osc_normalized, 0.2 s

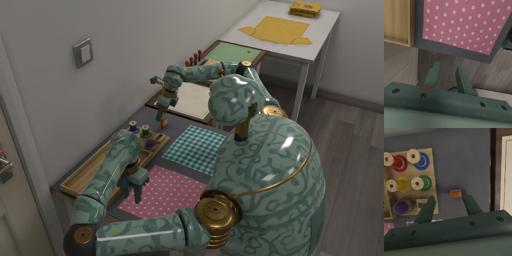R 619 -309 82, 30 4 -95, 13 -99 0, 57. L 433 181 132, -1 1 -100, -100 1 1, 36. Base. Camera -88 808 1004, 36 -71 -60, -89 -45 1

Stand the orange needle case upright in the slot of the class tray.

[0.017, -0.092, 0.004, 0.017, -0.023, -0.155, -0.04, 0.000, 0.000, 0.000, 0.000, 0.000, 0.000, 0.35, 0.000, 0.000, 0.000]
